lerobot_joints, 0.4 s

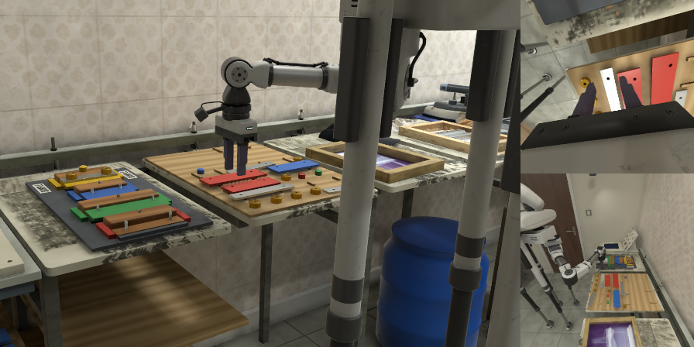R joints 58 82 -91 125 82 -94 -23, 634 33 92, 1 0 -100, 100 0 1, 43. Torso joints 667. Base. Camera -467 753 478, 78 -56 -29, -58 -82 3
{"j1.pos": 58.0, "j2.pos": 82.1, "j3.pos": -91.1, "j4.pos": 125.2, "j5.pos": 82.3, "j6.pos": -93.6, "j7.pos": -23.0, "grip.pos": 39, "t1.pos": 666.5, "forward.pos": 0.0, "left.pos": 0.0, "turn_left.pos": 0.0}

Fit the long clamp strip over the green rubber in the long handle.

{"j1.pos": 58.0, "j2.pos": 80.7, "j3.pos": -93.4, "j4.pos": 124.8, "j5.pos": 79.9, "j6.pos": -92.5, "j7.pos": -23.3, "grip.pos": 39, "t1.pos": 666.5, "forward.pos": 0.0, "left.pos": 0.0, "turn_left.pos": 0.0}
